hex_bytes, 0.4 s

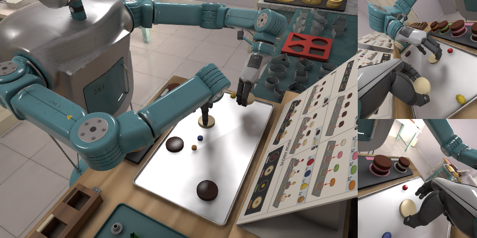R 56 556 593, 0 100 0, 14 0 99, 65, tips 16 7 125, 21 87 126, 4 87 126. L 182 531 638, 0 100 0, 48 0 88, 50, tips 16 -14 125, 21 -79 126, 4 -78 125. Base. Camera 1403, -4 70 72, 100 6 0

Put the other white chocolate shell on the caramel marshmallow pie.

7F27F491A80080080051D800800800800800800800800800800800800800800800A28800800800800800800800800800800800800
